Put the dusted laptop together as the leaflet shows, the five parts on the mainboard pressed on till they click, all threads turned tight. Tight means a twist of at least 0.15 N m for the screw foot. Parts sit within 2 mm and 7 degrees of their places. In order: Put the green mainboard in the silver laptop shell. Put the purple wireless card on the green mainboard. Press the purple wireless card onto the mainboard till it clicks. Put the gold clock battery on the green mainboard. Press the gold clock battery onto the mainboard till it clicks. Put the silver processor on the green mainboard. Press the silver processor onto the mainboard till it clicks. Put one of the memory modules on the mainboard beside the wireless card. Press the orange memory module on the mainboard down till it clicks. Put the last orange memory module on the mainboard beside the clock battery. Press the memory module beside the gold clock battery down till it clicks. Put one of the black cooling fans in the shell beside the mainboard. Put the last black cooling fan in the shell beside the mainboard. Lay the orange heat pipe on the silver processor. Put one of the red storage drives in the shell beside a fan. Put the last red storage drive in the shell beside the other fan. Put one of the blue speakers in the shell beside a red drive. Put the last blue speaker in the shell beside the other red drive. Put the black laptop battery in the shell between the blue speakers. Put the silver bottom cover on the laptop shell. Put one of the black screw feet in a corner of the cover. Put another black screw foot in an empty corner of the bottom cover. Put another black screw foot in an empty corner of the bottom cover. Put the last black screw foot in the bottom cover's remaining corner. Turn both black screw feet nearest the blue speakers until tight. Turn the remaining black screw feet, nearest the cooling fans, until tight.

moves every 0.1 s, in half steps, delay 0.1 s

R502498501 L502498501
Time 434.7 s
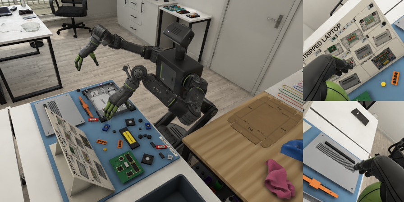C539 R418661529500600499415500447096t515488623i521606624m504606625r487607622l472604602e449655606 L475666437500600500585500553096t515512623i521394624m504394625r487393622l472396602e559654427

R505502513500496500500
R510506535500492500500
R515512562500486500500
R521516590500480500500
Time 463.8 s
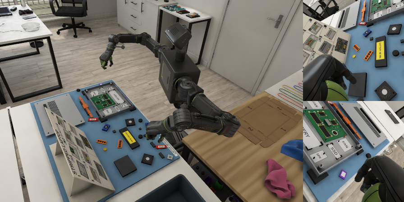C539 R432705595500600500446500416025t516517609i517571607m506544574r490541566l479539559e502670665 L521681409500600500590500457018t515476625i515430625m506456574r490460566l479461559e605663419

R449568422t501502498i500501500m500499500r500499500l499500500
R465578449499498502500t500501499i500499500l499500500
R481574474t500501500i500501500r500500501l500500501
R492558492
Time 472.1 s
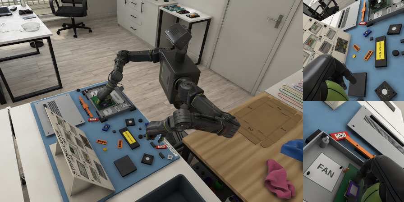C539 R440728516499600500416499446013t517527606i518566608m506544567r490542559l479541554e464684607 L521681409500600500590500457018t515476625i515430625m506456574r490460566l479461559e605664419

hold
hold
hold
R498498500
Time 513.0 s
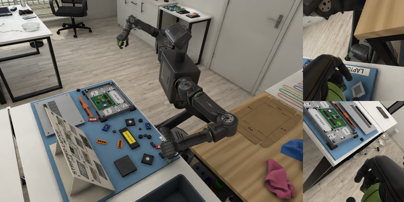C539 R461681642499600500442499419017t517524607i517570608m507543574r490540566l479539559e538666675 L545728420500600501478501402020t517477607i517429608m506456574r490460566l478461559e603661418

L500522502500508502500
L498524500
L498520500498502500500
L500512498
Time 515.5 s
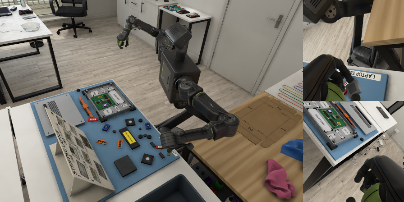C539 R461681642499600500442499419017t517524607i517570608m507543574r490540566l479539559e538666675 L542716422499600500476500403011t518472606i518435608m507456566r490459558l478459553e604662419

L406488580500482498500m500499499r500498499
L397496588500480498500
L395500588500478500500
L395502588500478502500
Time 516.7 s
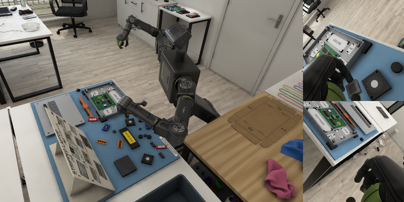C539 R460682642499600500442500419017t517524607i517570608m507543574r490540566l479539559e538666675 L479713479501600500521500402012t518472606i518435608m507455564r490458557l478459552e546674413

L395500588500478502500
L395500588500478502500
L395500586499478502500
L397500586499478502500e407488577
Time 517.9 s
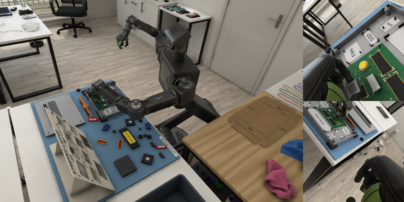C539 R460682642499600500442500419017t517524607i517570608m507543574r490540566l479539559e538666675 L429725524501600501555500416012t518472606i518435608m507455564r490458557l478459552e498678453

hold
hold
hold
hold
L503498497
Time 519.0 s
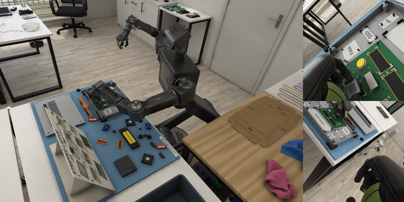C539 R460682642499600500442500419017t517524607i517570608m507543574r490540566l479539559e538666675 L429726524500600500555500416012t518472606i518435608m507455564r490458557l478459552e498679453

L501510498500502500500
L501510498
L501504498
hold
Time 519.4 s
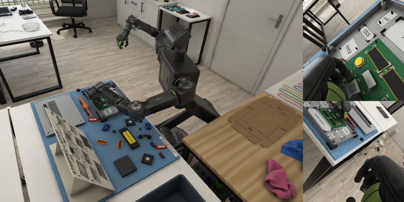C539 R460682642499600500442500419017t517524607i517570608m507543574r490540566l479539559e538666675 L429728524500600500554500416012t518472606i518435608m507455564r490458557l478459552e498680453

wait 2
L500502498500502502500
L500506498
L502506500
hold
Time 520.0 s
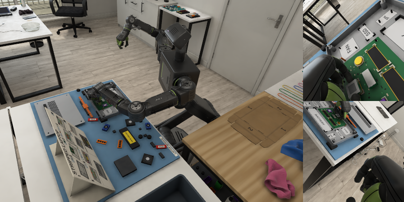C539 R460682642499600500442500419017t517524607i517570608m507543574r490540566l479539559e538666675 L429729523499600500553501415012t518472606i518435608m507455564r490458557l478459552e498681453

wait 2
Lt500499499i500502499
Lt500500501i500501500
L501498498t500502500i500498500
Lt500503500i500498500
hold
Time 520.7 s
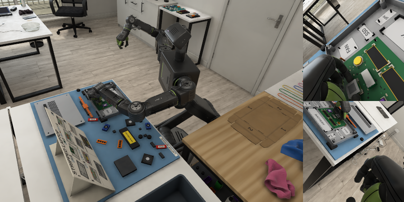C539 R460682642499600500442500419017t517524607i517570608m507543574r490540566l479539559e538666675 L429729523499600500553500415014t518474606i517433608m507455564r490458557l478459552e498681453

L501498498502500500500
L502492500i500499500m500501504r500500502l500501502
L502482500t499500500m500500506r500500504l500501504
L502480500m500500506r500501504l500501503
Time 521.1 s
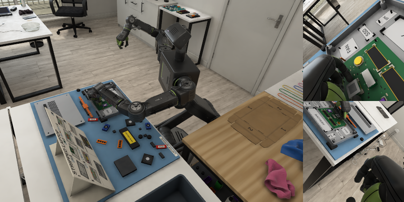C539 R460682642499600500442500419017t517524607i517570608m507543574r490540566l479539559e538666675 L429728523500600501553501415016t518475606i517432608m507456568r490458559l478460554e498681453

Lm500500506r500500504
Lr500502504l500500502
hold
Lr500501503
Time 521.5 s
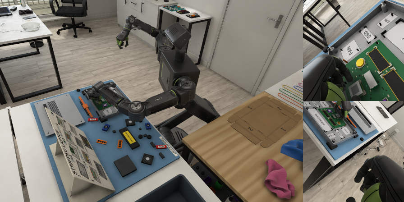C539 R460682642499600500442500419017t517524607i517570608m507543574r490540566l479539559e538666675 L429727523500600501553501415016t517475606i517432608m507456573r490460564l478460557e498680453

Lt500495500i500505500m500500501l501501503
hold
Li500505500l501500502
Li500505500
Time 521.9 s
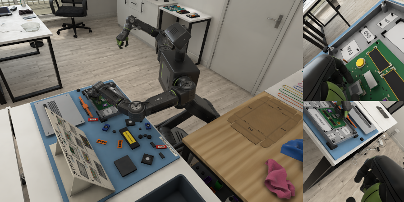C539 R460682642499600500442500419017t517524607i517570608m507543574r490540566l479539559e538666675 L429727523500600501553501415010t517471606i518436608m507456574r490459566l479461559e498680453

Lt500499500i500505500
Lt500503500i501505500
Li501505500
Li501505500
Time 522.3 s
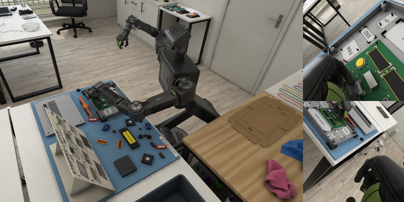C539 R460682642499600500442500419017t517524607i517570608m507543574r490540566l479539559e538666675 L429727523500600501553501415007t517471606i518441608m507456574r490459566l479461560e498680453

Li500505500
Li500505500
Lt500497500i500502499
Lt501492498i501506496m500500498r500500498l500500498
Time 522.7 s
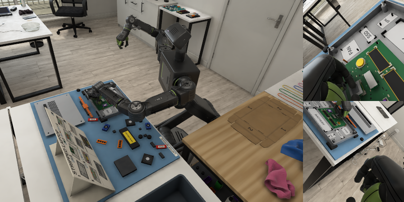C539 R460682642499600500442500419017t517524607i517570608m507543574r490540566l479539559e538666675 L429727523500600501553501415005t517472606i519447608m507456574r490459566l479461560e498680453

Lt500495500i500502500m499500500r500501500l500501500
Lt500495500i500501501r500500501l500501500
Lt500496501m500500501r500500501l500500501
Lt500496500
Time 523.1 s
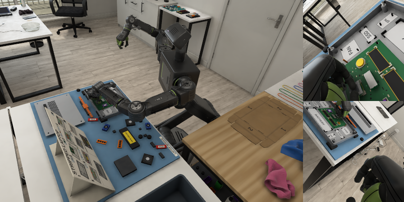C539 R460682642499600500442500419017t517524607i517570608m507543574r490540566l479539559e538666675 L429727523500600501553501415000t517466606i519449608m506456574r490460566l479462559e498680453

L501500498t500495500
L502508500500502500500t500495500
L502516500t500495500
L502522500t500495500
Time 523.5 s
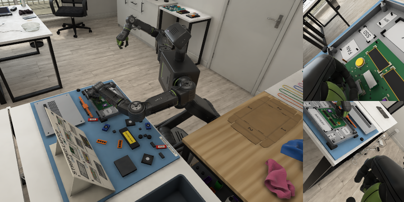C539 R460682642499600500442500419017t517524607i517570608m507543574r490540566l479539559e538666675 L429728524499600501552501415000t517461606i519449607m507456574r490460566l478461560e498680453

L501530498t501495497i501505497m500500499r500500499l500500499e499508504
L501538498t502490494i502510494m500500497r500500497l501500497
L503540497t503486491i503514491
Li502513493m500500497r500500497l501499497
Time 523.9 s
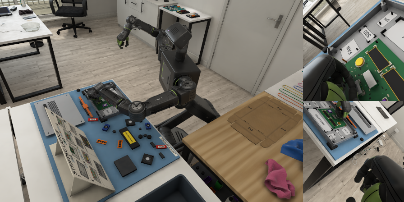C539 R461681642499600500442499419017t517524607i517570608m507543574r490540566l479539559e538666675 L429728524498600502553503415000t518460604i520450605m507456572r490460564l479461558e498681453

L505538497t502486493m500500497r500500497l501499497
Lm500500497
Lm500500497r500500497l500500498
Lm500500497r500500497l500500498
L505538497495502497500m500500497l500500498
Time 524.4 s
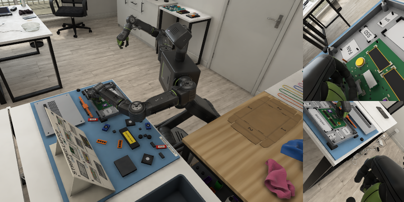C539 R461681642499600500442499419017t517524607i517570608m507543574r490540566l479539559e538666675 L428728524498600503553503415000t518460604i520450605m507456568r490460560l479460554e498681453

Lm500500497r500499497l500499498
Lm500500497
L507528496t501488495i501510495m500500499r500499500
L507512496t500498500i499498500m500500504r500500503l501501502
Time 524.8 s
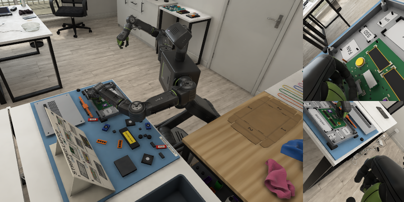C539 R461681642499600500442499419017t517524607i517570608m507543574r490540566l479539559e538666675 L428728524498600502552503415000t518460604i520450605m507456564r490459557l479459552e498681453

L505488497t499510501i497486502m500502507r499499505l501501505
L506460499t499515502i497481502m500502508r500501507l500501504
L502440500t500515502m500500503r500501505
L502448500t500508501m499498504l500500502
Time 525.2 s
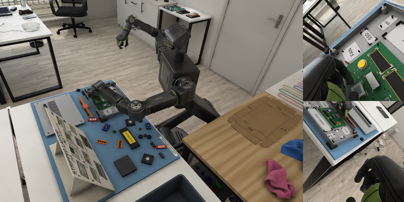C539 R460682642499600500442500419017t517524607i517570608m507543574r490540566l479539559e538666675 L429723524500600501552501415009t517470606i518435607m507458571r490459563l479460556e498679453

L502466500r500500502
Lt500501500l500500502
Lm500500501l500500502
hold
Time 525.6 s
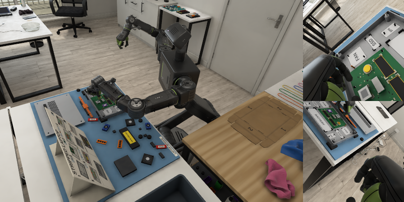C539 R460682642499600500442500419017t517524607i517570608m507543574r490540566l479539559e538666675 L429718524499600500552501415017t517476606i517430607m506456574r490460566l479460559e497675453

hold
B501498499
B503491494
B505482488
B508472481
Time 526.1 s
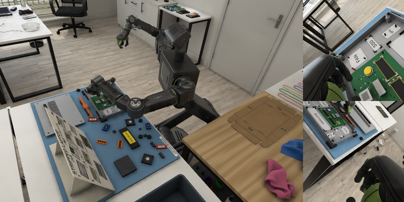C539 R460681645499600500441500419017t517524607i517570608m507543574r490540566l479539559e538666676 L428718526499600501551501414017t517476606i517430607m506456574r490460566l479460559e496675454

B510463476
B512455471
B513449467
B514445464
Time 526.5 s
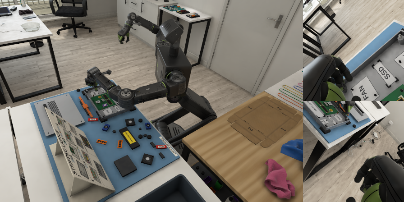C539 R460682668499600500435500424017t517524607i517570608m507543574r490540566l479539559e540666691 L418718553499600501544501410017t517476606i517430607m506456574r490460566l479460559e482675473

B515443462
B516441461
B516441461
B515443463
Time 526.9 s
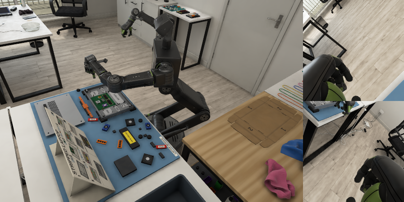C539 R463682703499600500426500432017t517524607i517570608m507543574r490540566l479539559e544666716 L408718593500600500534500406017t517476606i517430607m506456574r490460566l479460559e463675506

B514447465
B512452468
B511459473
B509466478
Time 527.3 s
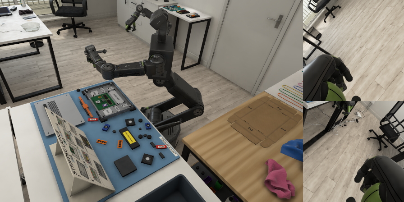C539 R469682733499600500420499440017t517524607i517570608m507543574r490540566l479539559e552666738 L403718630500600500524500403017t517476606i517430607m506456574r490460566l479460559e448675538

B507475483
B505484489
hold
hold
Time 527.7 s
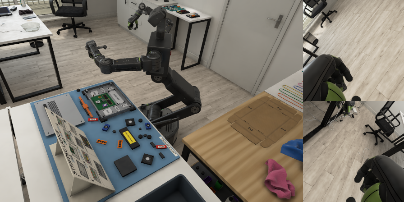C539 R472682746499600500417499444017t517524607i517570608m507543574r490540566l479539559e556666749 L402718645500600500519500402017t517476606i517430607m506456574r490460566l479460559e442675555

hold
hold
hold
hold
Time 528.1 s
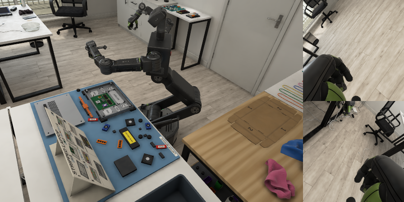C539 R472681745499600500417500444017t517524607i517570608m507543574r490540566l479539559e556666749 L402718644500600501520501402017t517476606i517430607m506456574r490460566l479460559e442675554

hold
hold
hold
hold
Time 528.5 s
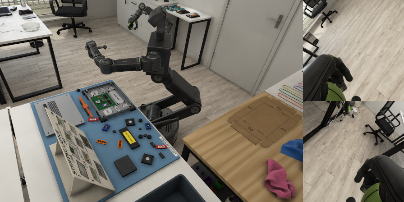C539 R472682745499600500417500444017t517524607i517570608m507543574r490540566l479539559e556666749 L402718645500600500520501402017t517476606i517430607m506456574r490460566l479460559e442675555

L505484485500492500500
L509472467500480500500
L515476443500464500500
L521488423500452500500
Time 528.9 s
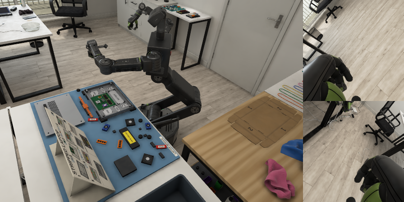C539 R472682746499600500417500444017t517524607i517570608m507543574r490540566l479539559e556666749 L403714640500600500530500404017t517476606i517430607m506456574r490460566l479460559e442673550

L524494410500444500500
L526498408500440500500
L526498408500440500500
L525498406500440498500e536488434
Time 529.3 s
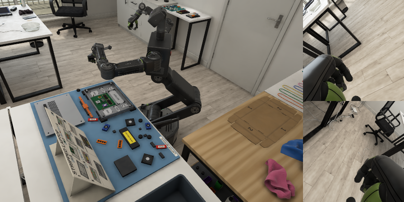C539 R472682745499600500417499444017t517524607i517570608m507543574r490540566l479539559e556666749 L408714621499600500566501425017t517476606i517430607m506456574r490460566l479460559e448670532

L525498406500438498500e535486440
L525498406500438498500
L525500406500440498500
L523500406500440498500
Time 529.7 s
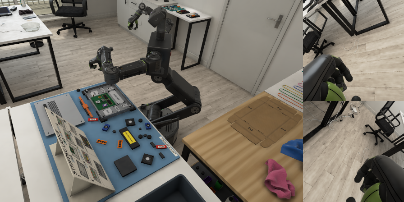C539 R472682745499600500417499444017t517524607i517570608m507543574r490540566l479539559e556666749 L413714601499600500592501462017t517476606i517430607m506456574r490460566l479460559e456668518

L523500406500440498500
L523500406500438498500
L525500406500438498500e532496468
L525500406500440498500e536494469
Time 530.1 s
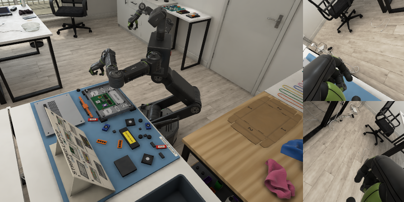C539 R472682745499600500417499444017t517524607i517570608m507543574r490540566l479539559e556666749 L418714581499600501600501506017t517476606i517430607m506456574r490460566l479460559e464669508

L523500404498440499500e534494471
L523500404498438499500t500501500
L525500406500438498500
L527500405500440498500
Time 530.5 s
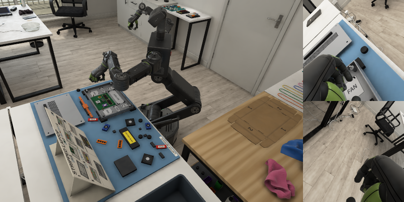C539 R472682745499600500417499444017t517524607i517570608m507543574r490540566l479539559e556666749 L423713560499600500587501550018t517476606i517430607m506456574r490460566l479460559e472668501

L531500404500440498500
L535500404500440498500
L537500403500440498500
L539500403500440498500
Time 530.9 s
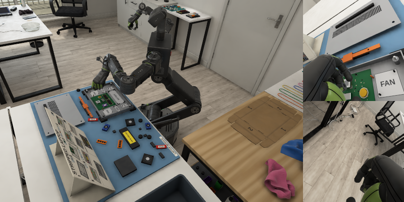C539 R472682745499600500417499444017t517524607i517570608m507543574r490540566l479539559e556666749 L430713539499600500556500583018t517476606i517430607m506456574r490460566l479460559e482669495

L541500404500440498500
L542500408500444498500
L532500427500456498500
L523500449500468500500
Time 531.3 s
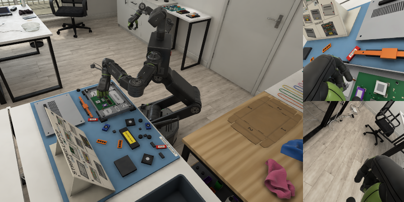C539 R472681745499600500417499444017t517524607i517570608m507543574r490540566l479539559e556666749 L438714519500600501517500599018t517476606i517430607m506456574r490460566l479460559e494668490

L518500461500474500500
L518500461500476498500
L516500461500476498500
L517500465500478500500
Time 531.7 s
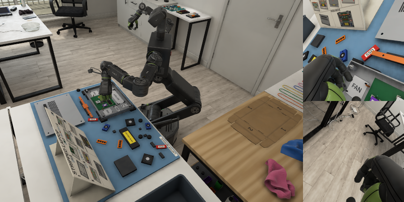C539 R472681745499600500417499444017t517524607i517570608m507543574r490540566l479539559e556666749 L443713509500600501495499600018t517476606i517430607m506456574r490460566l479460559e502665487

L512502471500482500500
L508502480500488498500
L502502491500494498500e504486501
Le500486502
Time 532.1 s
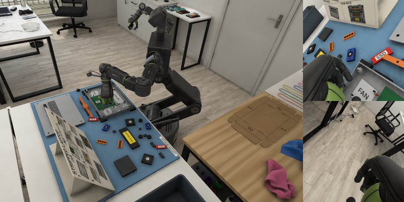C539 R472681745499600500417499444017t517524607i517570608m507543574r490540566l479539559e556666749 L445714504500600501485500599018t517476606i517430607m506456574r490460566l479460559e504665487

hold
hold
L500498498
hold
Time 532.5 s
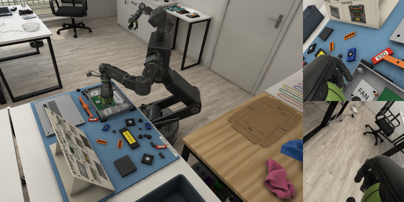C539 R472681745499600500417499444017t517524607i517570608m507543574r490540566l479539559e556666749 L445714504500600500484500599018t517476606i517430607m506456574r490460566l479460559e504663487

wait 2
L498500500
L497500503
hold
L498500500
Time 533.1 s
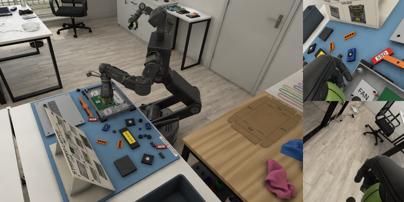C539 R472681745499600500417499444017t517524607i517570608m507543574r490540566l479539559e556666749 L445714504500600500484500599018t517476606i517430607m506456574r490460566l479460559e504663487

hold
hold
L501500496500510500500
L501500494500522500500
L501502494500524500500
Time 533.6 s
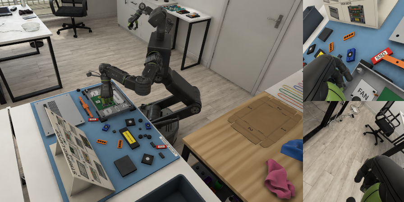C539 R472682745499600500417499444017t517524607i517570608m507543574r490540566l479539559e556666749 L445714504500600500490500599018t517476606i517430607m506456574r490460566l479460559e506666487

L506500488500520500500
L507498486500518500500e530532495
L506498488498518500500e528512496
L504500491498518500500e524510498
